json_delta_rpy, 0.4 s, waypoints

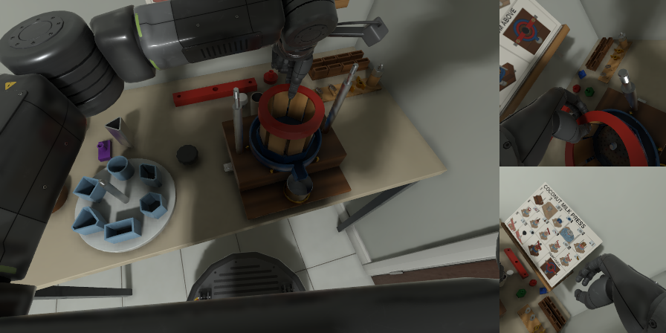R 589 -335 501, 21 15 -97, 79 56 26, 12, tips 14 33 124, 24 60 126, 6 61 125, -10 40 66, -21 39 60. L 485 -131 183, -12 5 -99, -96 24 13, 11, tips 15 -34 124, 23 -60 125, 6 -59 125, -10 -43 56, -22 -42 51. Base. Head -4 57. Camera 100 -8 560, 47 -4 -88, -8 -100 0

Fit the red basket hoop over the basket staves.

{"right": {"position": {"x": -0.1, "y": -0.1, "z": 0.2}, "rotation": {"roll": -0.1, "pitch": -0.1, "yaw": 0.0}, "thumb": {"thumb_x": 0.1, "thumb_y": -0.2, "thumb_z": 0.0}, "middle": {"middle_x": 0.0, "middle_y": 0.1, "middle_z": 0.0}, "little": {"little_x": 0.2, "little_y": -0.1, "little_z": 0.0}}, "left": {"position": {"x": -0.2, "y": 0.1, "z": -0.6}, "grip": 0.14, "thumb": {"thumb_x": 0.0, "thumb_y": 1.6, "thumb_z": 0.0}, "index": {"index_x": 0.2, "index_y": -1.5, "index_z": 0.0}, "middle": {"middle_x": 0.0, "middle_y": -1.6, "middle_z": 0.1}, "ring": {"ring_x": -0.1, "ring_y": -0.3, "ring_z": -0.2}, "little": {"little_x": 0.4, "little_y": 0.0, "little_z": 0.0}}, "base": {"forward": -0.1, "left": 0.2, "turn_left": 0.0}}
